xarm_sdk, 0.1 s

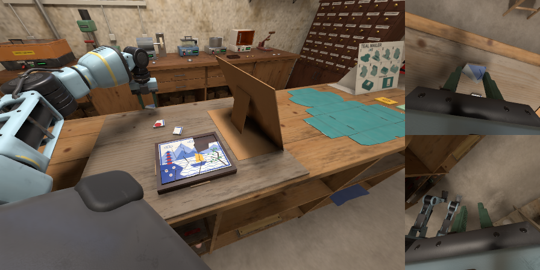R 415 -230 103, 0 0 -100, 50 -87 0, 25. L 522 621 60, 0 3 -100, 84 -54 -1, 49. Base. Head 38 41. Camera 213 52 387, 59 46 -66, 61 -79 0
right.set_servo_cartesian([414.5, -229.6, 103.2, 179.8, 0.2, 29.9])
right.set_gripper_position(197)
left.set_servo_cartesian([521.7, 621.1, 60.1, -179.4, -1.4, 57.6])
left.set_gripper_position(378)
base.move(0.0, 0.0, 0.0)
head.move(37.9, 41.3)

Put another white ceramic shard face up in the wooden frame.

right.set_servo_cartesian([414.6, -229.4, 103.3, 179.8, 0.2, 29.9])
left.set_servo_cartesian([517.9, 591.7, 72.1, -179.4, -1.4, 43.1])
left.set_gripper_position(301)
base.move(-0.1, 0.1, 0.0)
